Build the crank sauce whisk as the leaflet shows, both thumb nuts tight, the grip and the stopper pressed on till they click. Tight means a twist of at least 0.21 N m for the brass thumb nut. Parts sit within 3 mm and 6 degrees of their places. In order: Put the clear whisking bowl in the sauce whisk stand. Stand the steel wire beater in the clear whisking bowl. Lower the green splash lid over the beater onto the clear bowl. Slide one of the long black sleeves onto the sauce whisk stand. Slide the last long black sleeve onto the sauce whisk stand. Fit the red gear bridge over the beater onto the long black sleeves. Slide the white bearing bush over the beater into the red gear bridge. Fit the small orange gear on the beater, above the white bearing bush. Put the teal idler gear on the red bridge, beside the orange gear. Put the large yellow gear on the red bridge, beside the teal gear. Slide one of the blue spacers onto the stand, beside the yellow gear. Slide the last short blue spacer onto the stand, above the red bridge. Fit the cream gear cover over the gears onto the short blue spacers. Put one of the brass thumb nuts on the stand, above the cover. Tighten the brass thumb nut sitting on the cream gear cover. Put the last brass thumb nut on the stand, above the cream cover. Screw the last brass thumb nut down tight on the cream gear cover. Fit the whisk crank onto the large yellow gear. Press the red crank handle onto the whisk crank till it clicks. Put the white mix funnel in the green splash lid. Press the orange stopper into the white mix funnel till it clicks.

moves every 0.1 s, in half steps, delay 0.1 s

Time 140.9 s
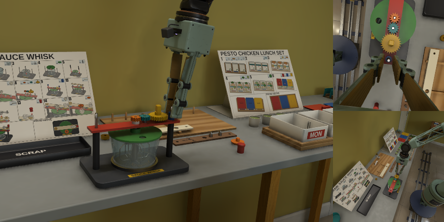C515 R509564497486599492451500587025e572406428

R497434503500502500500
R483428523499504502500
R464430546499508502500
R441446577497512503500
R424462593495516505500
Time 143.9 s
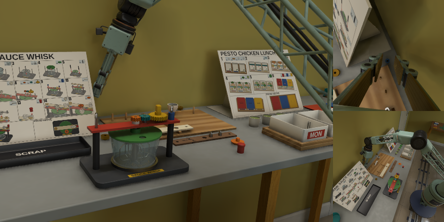C515 R440577583464593500501500600034e533461489

R502564500
R502532500
hold
R500500500
hold
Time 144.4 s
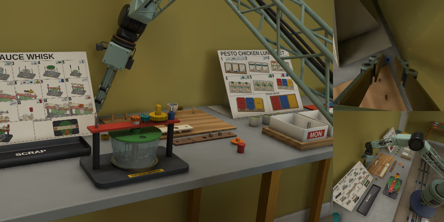C515 R441588583464593501501500600034e532465491

R500502500
R500514500
R500528500
R500540500
R502542500
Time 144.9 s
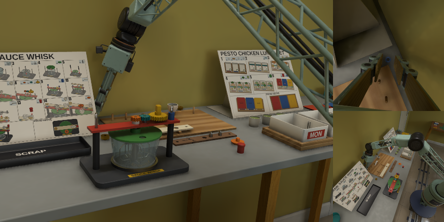C515 R440592583464593500501500600034e531466492

R502534500
R500524500
R500510500
hold
hold
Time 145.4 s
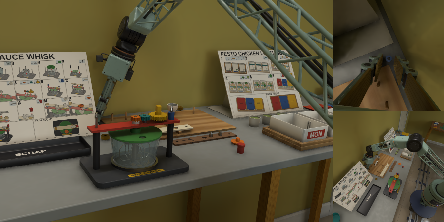C515 R441599583464593501501500600034e530469494

hold
R500500500500500500466
R500500500
hold
hold
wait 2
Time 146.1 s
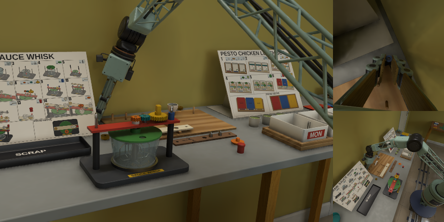C515 R441599583464593501501500600017e530469494

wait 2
R500478500
R500452500
R500426500
R500420500
R500416500
R500414500
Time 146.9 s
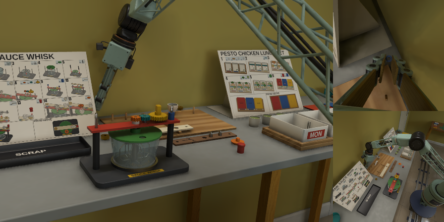C515 R441586583464593501501499600017e532464490

R500412500
R500416500
R498416500
R498414500
R500416500
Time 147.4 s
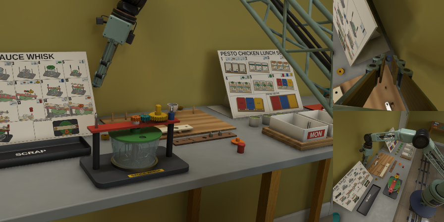C515 R441563583464593501501499600017e535457486

R500416500
R500416500
R500416500
R500414500
R499418496
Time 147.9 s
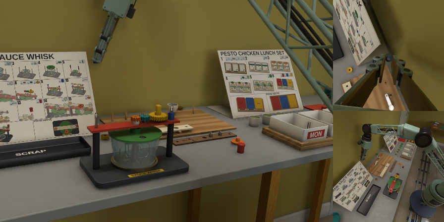C515 R441541583464593501502499600017e536453484

R502432477
R506448451
R515472420
R520494400
R523512385
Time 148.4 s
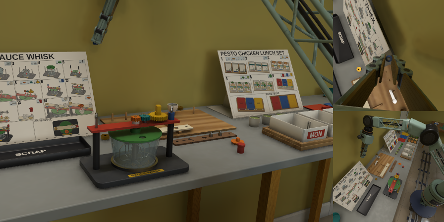C515 R442525574463593501501499600017e540444475

R523518377
R524522374
R524524372
R524526374
R524528374
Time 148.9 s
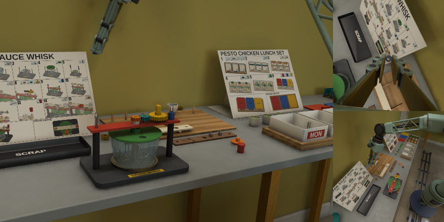C515 R448531542462593503502498600017e551422450

R524530374
R524528372
R524528374
R524528374
R525528376
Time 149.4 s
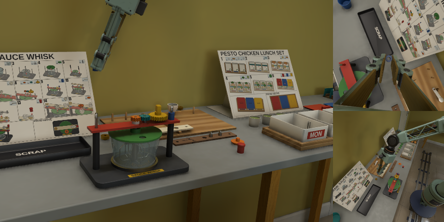C515 R455538510463593503502498600017e559410429

R523528377
R521530377
R522530381
R517530405
R511532437
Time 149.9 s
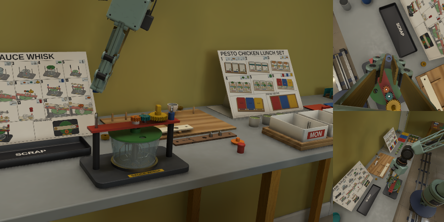C515 R461546478463593503502498600017e568403412

R505524470
R502510491
hold
hold
hold
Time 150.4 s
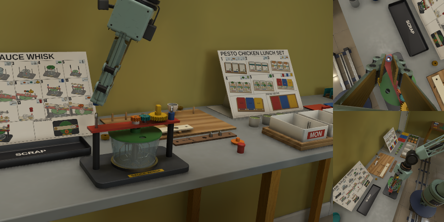C515 R463551469464593501501500600017e569402409

hold
R498518500
R500536500
R498542500
R502530500
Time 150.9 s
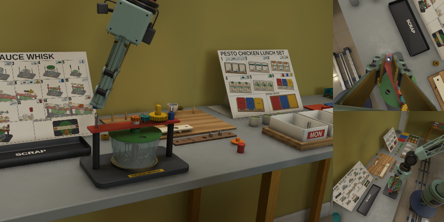C515 R463554469464593501501500600017e567403411

R500514500
hold
hold
hold
R500522500
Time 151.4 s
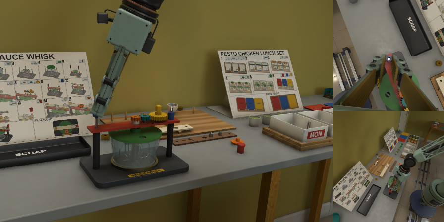C515 R463558469464593501501500600017e565404412

R500544500
R500548500
R500528500
R500512500
hold
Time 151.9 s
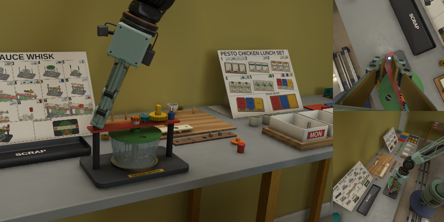C515 R463566469464593501501500600017e561406415

hold
R500502500500500498510
R500502500500500498508
hold
hold
